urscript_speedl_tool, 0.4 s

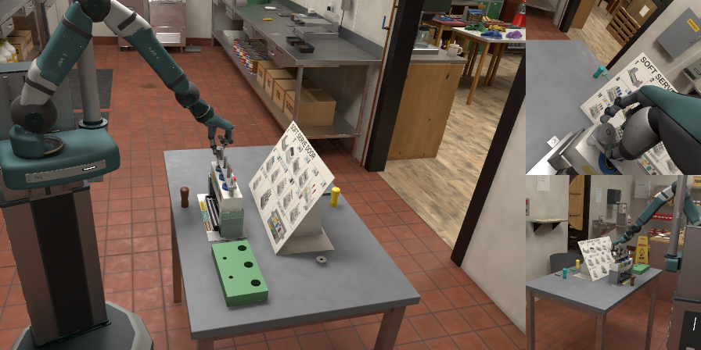R -96 660 1357, 1 100 1, 92 -2 39, 13, tips 0 25 124, 31 62 126, 6 43 73. Base. Camera 1714, 4 49 87, 100 -7 0

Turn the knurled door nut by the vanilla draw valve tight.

speedl(in_tool([0.000, 0.000, 0.000, 0.00, 0.00, 0.00]), a=5)
rq_move(255)
set_thumb([0.029, 0.022, -0.002])
set_index([-0.018, -0.026, -0.007])
set_middle([0.000, 0.000, 0.000])
set_base([0.000, 0.000, 0.000])
